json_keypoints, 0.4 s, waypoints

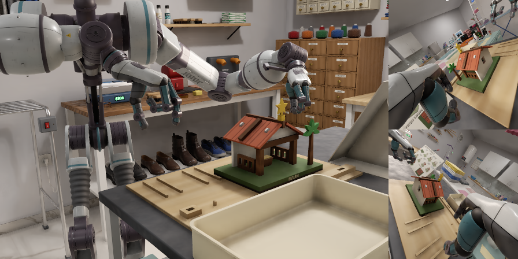R 594 158 190, 10 15 -98, 57 80 18, 46, tips 21 12 151, 21 103 153, 8 54 92. L 420 654 133, 26 -7 -96, -94 22 -27, 13, tips 24 -35 133, 26 -82 135, 8 -55 93. Camera 1518 12 396, -94 24 -24, 26 97 -3
{"right": {"points": [582.1, 140.6, 308.2, 575.5, 131.7, 184.2, 613.1, 184.4, 195.9], "thumb": [21.4, 12.4, 151.5], "index": [21.3, 102.8, 153.4], "middle": [8.0, 54.4, 92.4]}, "left": {"points": [389.6, 662.3, 248.3, 405.0, 657.5, 128.3, 435.9, 650.4, 137.0], "thumb": [23.9, -34.7, 133.3], "index": [25.7, -81.5, 135.4], "middle": [8.3, -54.5, 92.5]}}

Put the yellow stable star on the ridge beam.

{"right": {"points": [582.7, 129.8, 298.7, 575.6, 120.9, 174.8, 611.4, 174.9, 186.4], "thumb": [21.6, 12.5, 152.5], "index": [22.1, 101.9, 153.0], "middle": [8.0, 55.0, 92.0]}, "left": {"points": [390.0, 663.2, 247.6, 405.3, 658.4, 127.6, 435.9, 651.3, 136.2], "thumb": [24.0, -34.2, 133.5], "index": [25.3, -80.9, 135.4], "middle": [8.9, -54.0, 92.4]}}
